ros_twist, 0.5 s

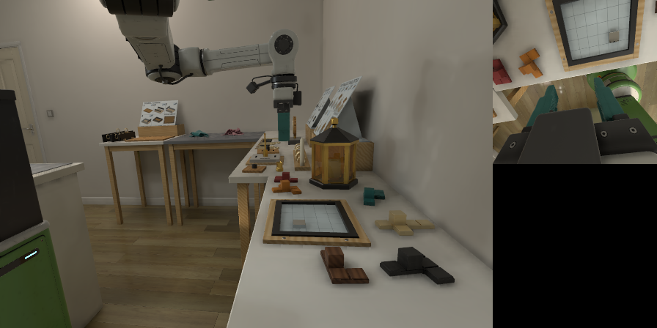R 520 338 210, -1 -1 -100, 0 -100 1, 60. Base. Camera 544 -391 296, -18 96 -22, 98 17 -5

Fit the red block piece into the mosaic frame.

twist: {linear: {x: -0.005, y: 0.224, z: -0.097}, angular: {x: 0.00, y: -0.01, z: -0.02}}
gripper: {position: 0.047}
cmd_vel: {linear: {x: 0.000, y: 0.000}, angular: {z: 0.000}}
